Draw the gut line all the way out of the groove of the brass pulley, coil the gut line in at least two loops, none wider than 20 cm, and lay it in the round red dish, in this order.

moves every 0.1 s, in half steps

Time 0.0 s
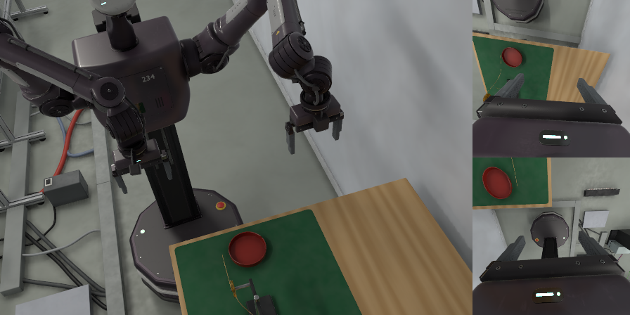C548 R424732440500600500405500470110e355630467 L534717449500600500595500530110e517643523

R497498503 L497498503
R497494503 L497494503
R497484500e503486497 L497484503e499486493
R497470500e505470496 L496470501e500470494
R497458503e503460497 L496456501e499460493
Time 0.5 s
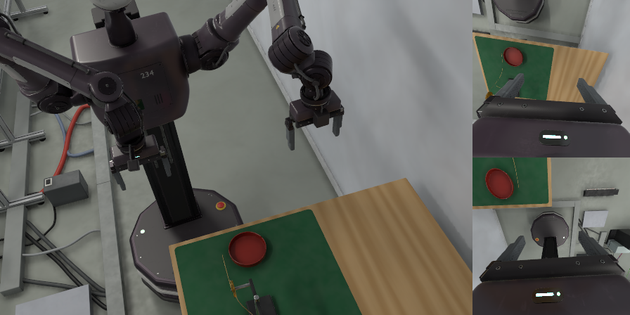C548 R424727440500600500405500470110e355626468 L534712449500600500595500530110e517639523

R497450503e501458502 L497448503e496456493
R497450503e501458502 L498448501e495456494
R497458503e503460497 L498456501e498458494
R497458500e503460497 L497458503e499460493
R497460500e503460497 L497458503e500460494
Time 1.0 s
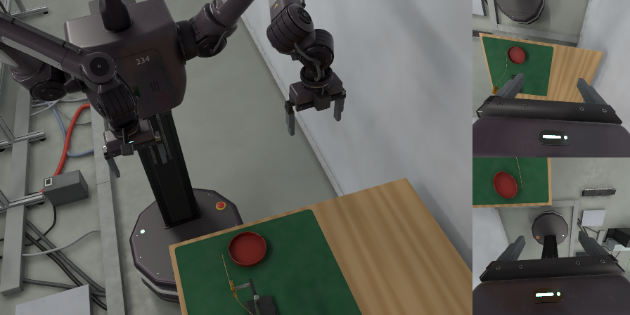C548 R424714440500600500405500470110e355615468 L534699449500600500595500530110e516627523

R497458503e503460497 L496458501e499460493
R497462503e505462496 L497460503e500460494
R497460503e505462496 L497460503e500460494
R497460503e505460496 L497458503e500460494
R498464501e506460495 L496462501e502462493
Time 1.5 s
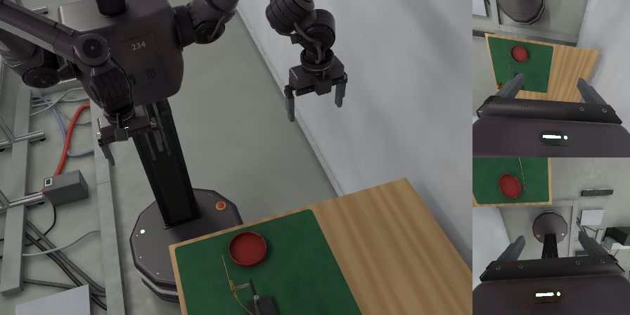C548 R424704440500600500405500470110e355603468 L534688449500600500595500530110e516616523

R497474500e508466491 L496472501e505468493
R496486501e505482493 Le503482495
L498496501
hold
hold
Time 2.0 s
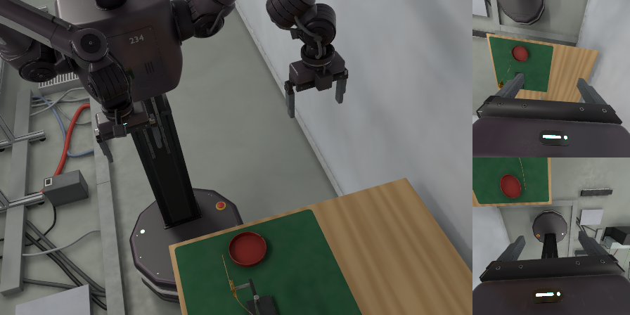C548 R424701440500600500405500470110e355599467 L534686449500600500595500530110e517612523

hold
hold
L497498503
L500500503
L504504505497502500500
L508506503496504501500
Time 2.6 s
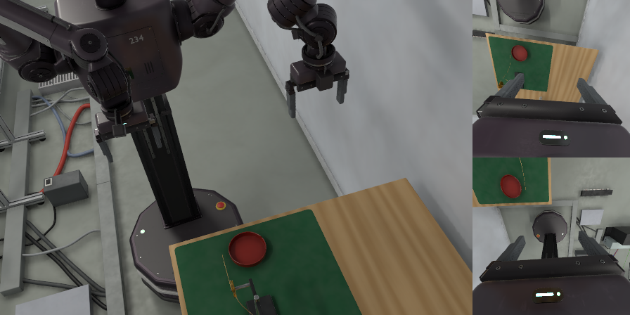C548 R424701440500600500405500470110e355599467 L535686449500600499596500530110e518612524

L511508506494506502500
L514512507494506502500
L518516506491508502500e523522512
L519520507491510502500e529528518
L519524507490510504500e527530519
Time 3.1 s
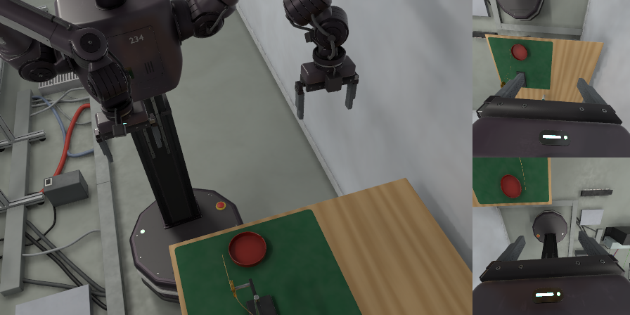C548 R424701440500600500405500470110e355599467 L540691450496600492598505521110e523617529

L521528506489510502500e528534523
L521532506486512502500e529538525
L520534504484514503500e529542528
L518540503484514503500e531550526
L516546500483514502500e531558529
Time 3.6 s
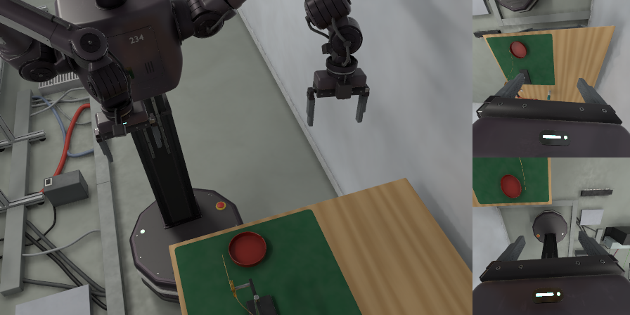C548 R424701440500600500405500470110e355599467 L547702451492597479599510508110e532629538

L511548498481514503500e529562530
L506552495479514503500e526568530
L501554492477514501500e523576530
L494556487476516500500e519582525
L487556482476516500500e514582522
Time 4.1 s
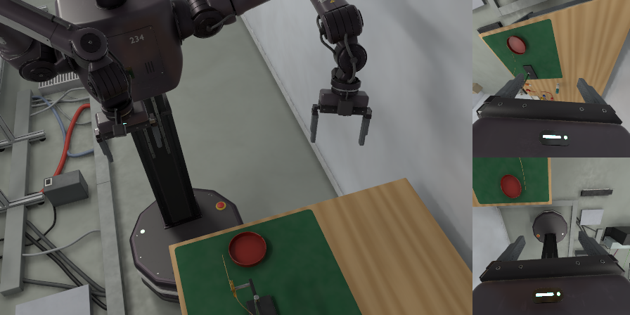C548 R424701440500600500405500470110e355599467 L548718448485591461599512491110e539650547

L479556476476514500500
L472554468473512500500
L467552465472510498500
L463550461473508497500
L462546456473504497500e486590502
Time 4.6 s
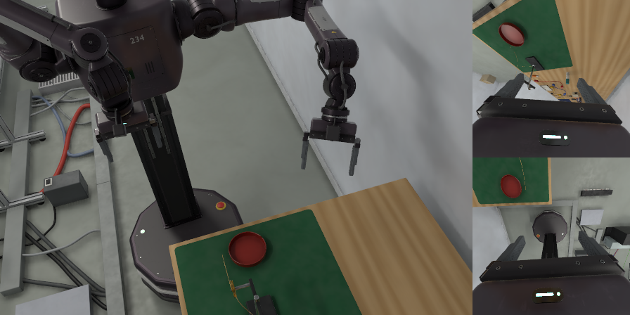C548 R424701440500600500405500470110e355599467 L540733437482579441597506478110e539676551

L461542452473498497500e477606498
L463540448476492497500e471606491
L467538447479486497500e464600483
L467538447483482499500e458596479
L465538448487478501500e451592474
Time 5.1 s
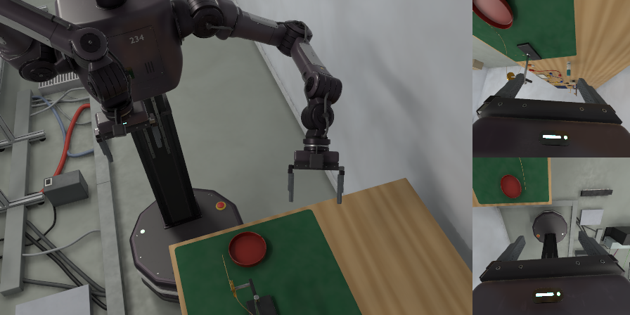C548 R424701440500600500405500470110e355599467 L532744424490567426599501487110e530704549

L464536449490474501500e444588469
L459534453494474502500e440582465
L451532458498474507500e436574460
L443528462501476507500e432568458
L437522464504478507500e429560455
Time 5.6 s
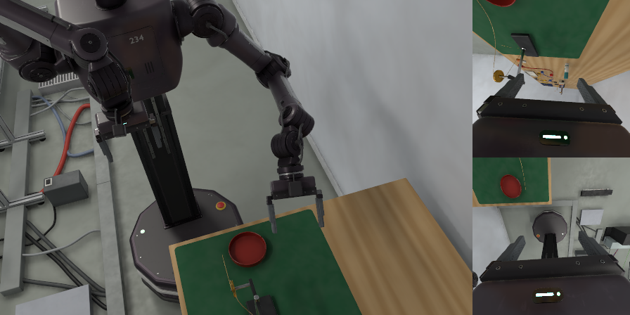C548 R424701440500600500405500470110e355599467 L518754409506564423599506513110e513726539

L430518468506480510500e428550454
L424514470508482512500e427542452
L421510476510484512500e425536454
L418504481512488511500e428530454
L417502487515490511500e429522455
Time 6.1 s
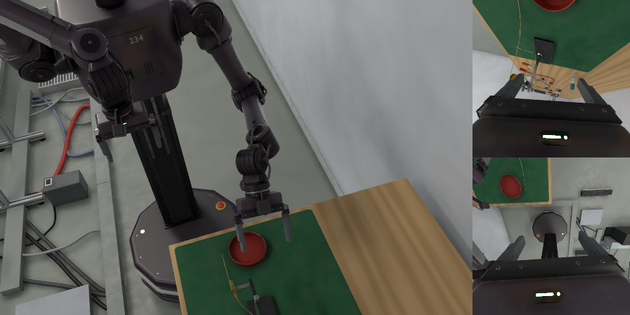C548 R424701440500600500405500470110e355599467 L497758402509572432595515528110e493737527

L421502494518492511500e432516458
L426506503522496507500e436510460
L435512514527500503500e443506465
L447514522527504500500e450502469
L462516530528508499500
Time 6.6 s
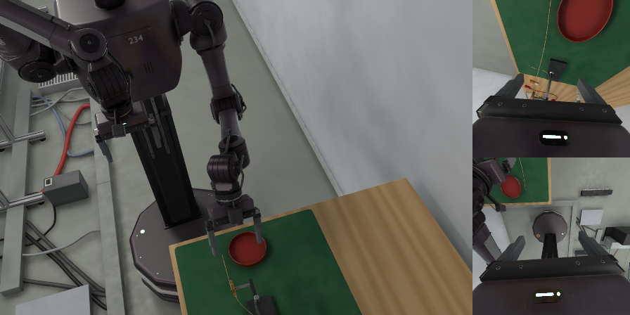C548 R424701440500600500405500470110e355599467 L479761404506587450594512532110e476740518

L472518535528508499500
L479516534527508498500
L483516533526508496500
L487512530521508497500
L490510528517508498500
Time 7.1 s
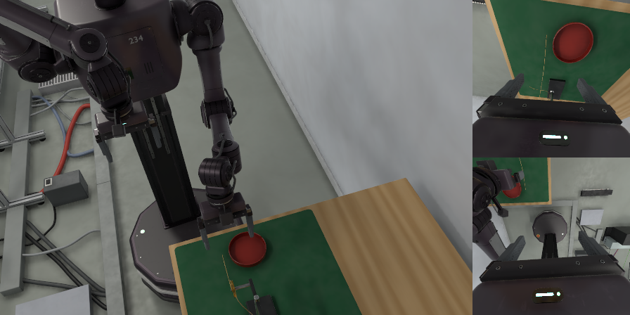C548 R424701440500600500405500470110e355599467 L474765413505596471596503526110e468740514

L493508522514508498500
L494504518511506498500
L498502513507502499500
L498500507
hold
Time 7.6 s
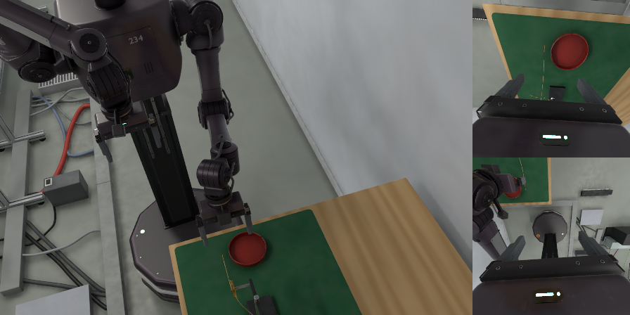C548 R424701440500600500405500470110e355599467 L473767416505598479597500523110e466739513

L498498501500500500500
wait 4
L500498503
hold
L500498503
hold
L500498503
L500498503500500500460
L496510498504500502460
L492528491508500501460
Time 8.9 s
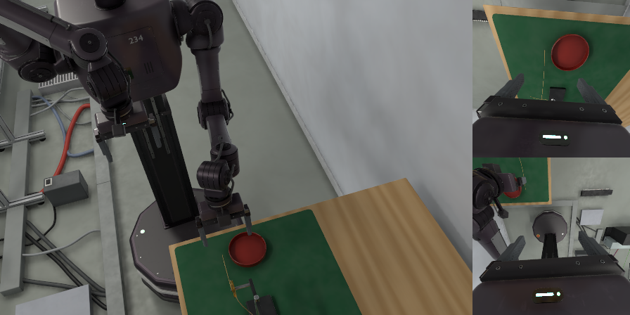C548 R424701440500600500405500470110e355599467 L473768416504598481597500523104e465739512

L490546485513500502500
L489560481517500504460
L484564479517500504460
L484562479517500504460
L487550485514500504466
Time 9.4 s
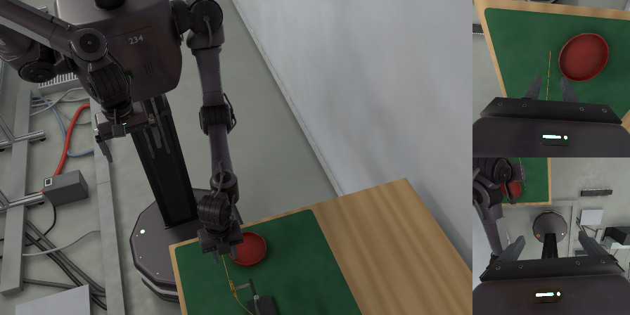C548 R424701440500600500405500470110e355599467 L469785410501600497597500523032e468735502

L491536489510500502500
L495520497
hold
hold
L501498502
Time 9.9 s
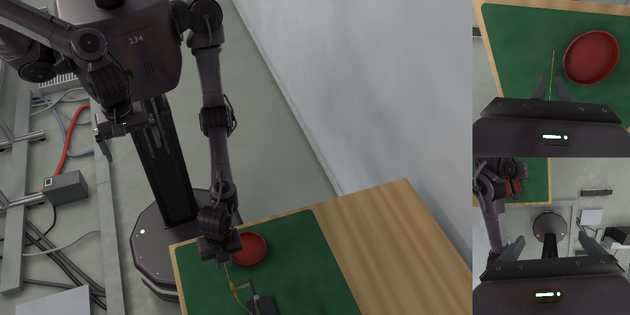C548 R424701440500600500405500470110e355599467 L468789409500600500597500523020e468734498

hold
L500512500
L500528500
L501536502
L500534503
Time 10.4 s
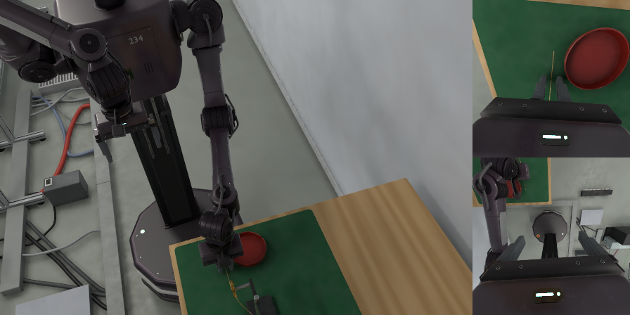C548 R424701440500600500405500470110e355599467 L469796408500600500597500523020e470733498

L500526503
L500516503
L500510503501500502500
hold
L500512503
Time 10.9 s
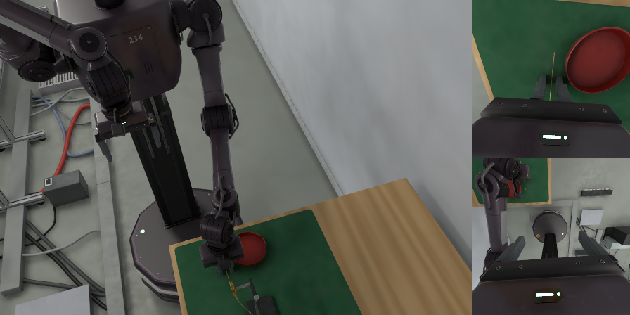C548 R423701440500600500405500470110e355599467 L469797408500600500597500523020e470733497

hold
hold
L501508502
L501504502500500500480
L501502502
hold
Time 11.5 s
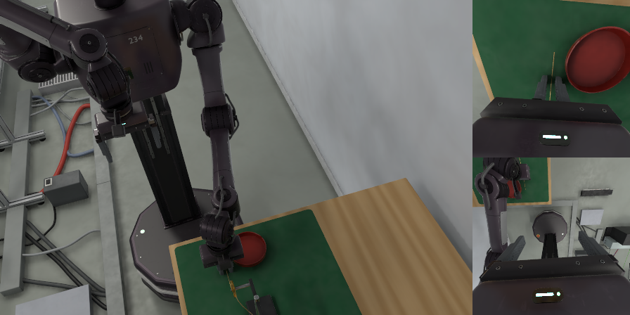C548 R424701440500600500405500470110e355599467 L469797408500600500597500523016e470733497

hold
hold
hold
hold
hold
L500482503
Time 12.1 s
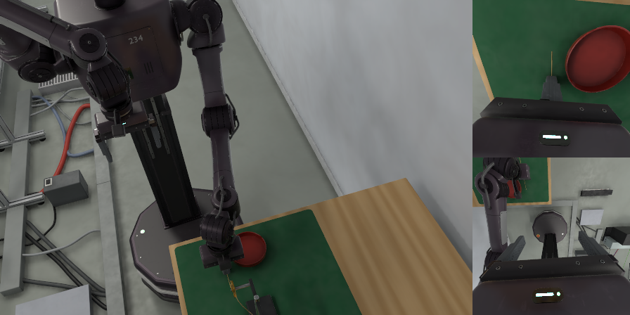C548 R424701440500600500405500470110e355599467 L469797408500600500597500523000e470733497

L500460500
L500434494
L501416492497500500500
L502398487487500498500
L504384483475498493500
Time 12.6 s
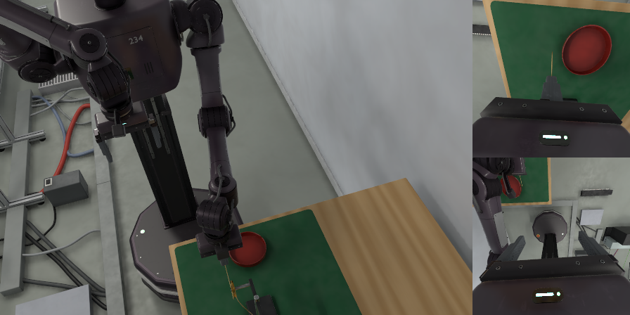C548 R424701440500600500405500470110e355599467 L469778406501600496597500523000e467733497

L506374482461496489500
L506366479450496485500
L506364476443496483500
L504364478439496484500
L503364479440494489500
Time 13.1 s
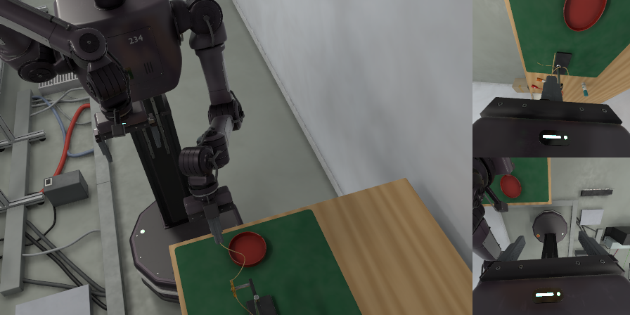C548 R424701440500600500405500470110e355599467 L471742399515586451596499527000e477736505

L501360480442490494500
L503360482451486508500
L501364483459482523500
L498366483465478539500
L500366482470476547500
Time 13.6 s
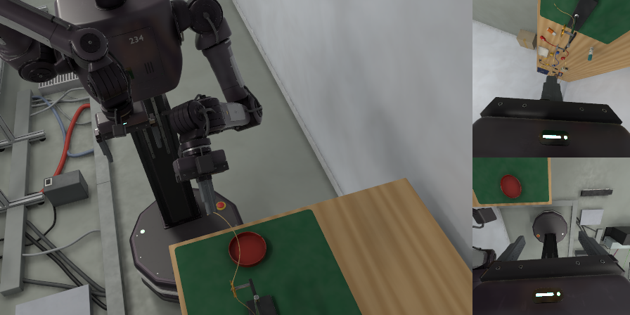C548 R424701440500600500405500470110e355599467 L472704394517559421588526538000e487731500

L501366483471476552500
L501364483471476552500
L503366485472476550500
L505366485471476552500
L505364485471476552500
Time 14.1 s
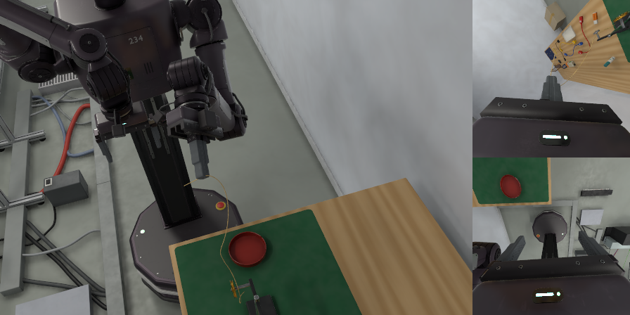C548 R424701440500600500405500470110e355599467 L472666388511542410552575541000e478721482

L504364486471476552500
L505364488469476550500
L508366488469476550500
L512378492472476550500
L517396501475476554500
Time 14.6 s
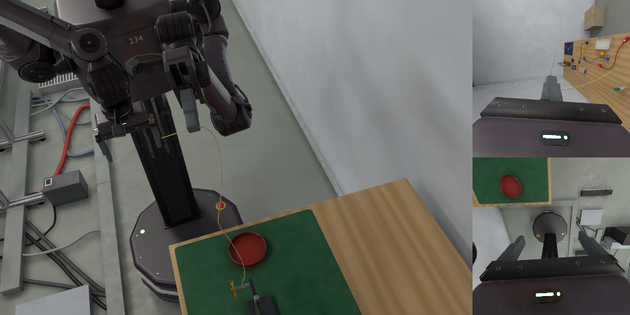C548 R424701440500600500405500470110e355599467 L475630384517523404500597523000e483699467

L526426515475476556500
L538456528476474558500
L547482539480474560500
L553500546481474561500
L555508548483474563500
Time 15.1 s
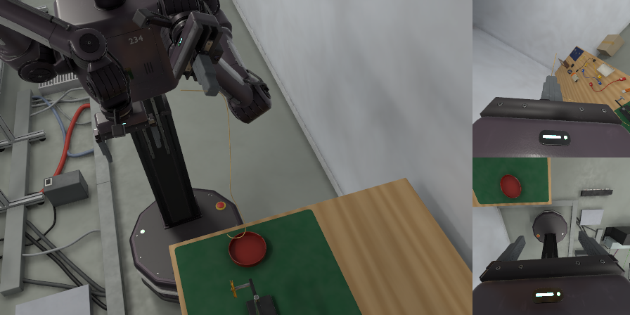C548 R424701440500600500405500470110e355599467 L486619392530516406444583496000e497689468

L555510548483474563500e555490527
L553510549484476561500e555492527
L555514551484476561500e553486531
L557524551484476558500e554494538
L563540551485476553500e548514546
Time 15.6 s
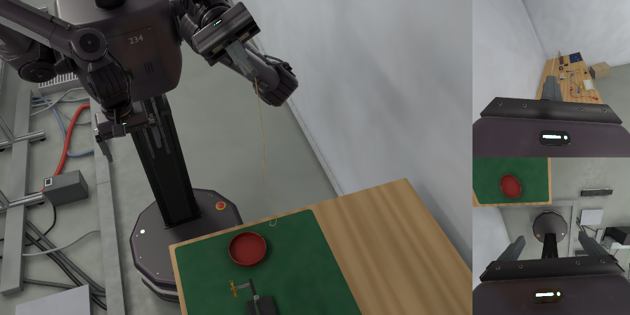C548 R424701440500600500405500470110e355599467 L502624405541522411412535468000e514686477

L570556550488480547500e542536551
L573564551489482542500e532546555
L565560544492486533500e522548550
L551552538494488527500e508542540
L536540527496490520500e505532530
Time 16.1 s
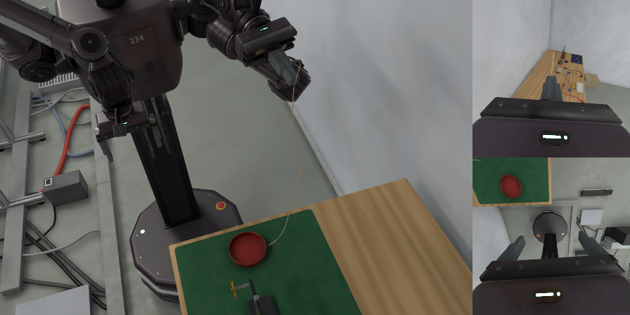C548 R424701440500600500405500470110e355599467 L520640417544529415412497453000e522697491

L524526519498494513500e503520519
L511512509498496507500e499510508
hold
hold
L497498503502500499500
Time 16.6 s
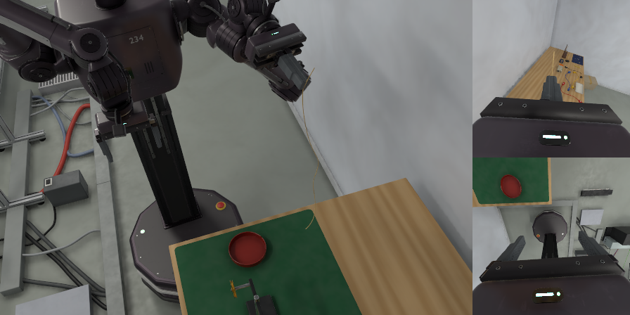C548 R424701440500600500405500470110e355599467 L524644420545530416414491450000e522700494

hold
hold
hold
hold
hold
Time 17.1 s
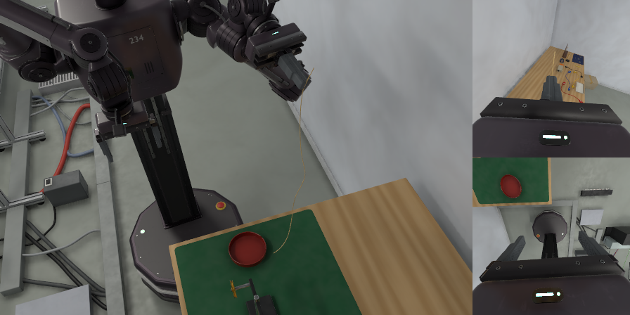C548 R424701440500600500405500470110e355599467 L524644420545531416414491450000e523700494

hold
hold
hold
hold
hold
